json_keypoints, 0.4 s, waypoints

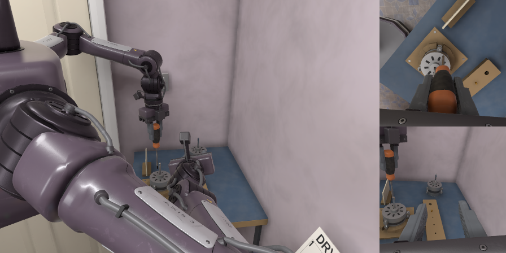R 463 -18 295, 66 71 -27, 76 -60 26, 44. L 490 273 235, 1 -2 -100, 98 18 0, 29. Base. Camera 48 -554 707, 54 73 -42, 81 -59 1
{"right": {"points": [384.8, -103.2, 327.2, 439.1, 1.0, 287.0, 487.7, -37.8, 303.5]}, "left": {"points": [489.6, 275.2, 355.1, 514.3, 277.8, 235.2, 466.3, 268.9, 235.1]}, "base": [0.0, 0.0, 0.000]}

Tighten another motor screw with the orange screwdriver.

{"right": {"points": [384.8, -102.9, 327.0, 439.2, 1.3, 287.0, 487.7, -37.6, 303.4]}, "left": {"points": [477.6, 282.2, 351.6, 483.6, 289.8, 231.5, 474.1, 271.6, 231.6]}, "base": [0.1, 0.0, 0.000]}
